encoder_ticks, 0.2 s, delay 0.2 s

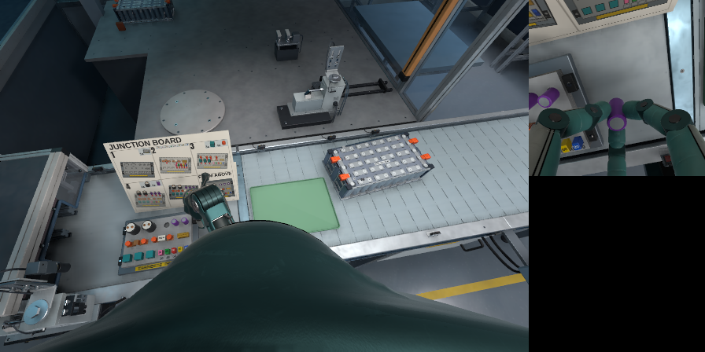R joints -25 -2 116 16 -78 156, 375 171 112, 0 -1 -100, -63 -78 1, 15, tips 0 -16 152, 13 8 153, -14 8 152. Torso joints 827. Base. Camera 96 -5 855, 50 -4 -87, -8 -100 0
1760,2025,3368,2232,1165,3821,15,0,-16,152,13,8,153,-14,8,152,827,0,0,2048

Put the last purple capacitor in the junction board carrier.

1606,2151,3213,2240,1193,3816,1,0,-9,150,5,2,149,-7,3,149,827,0,0,2048
